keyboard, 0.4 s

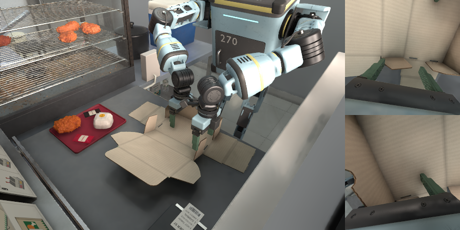R 48 617 760, -2 100 -2, -63 -3 -78, 91. L 126 547 563, 1 100 0, 63 0 77, 91. Base. Camera 630, 2 61 79, 100 -3 0

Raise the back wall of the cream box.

L> d30 r11 w38 i1 x1
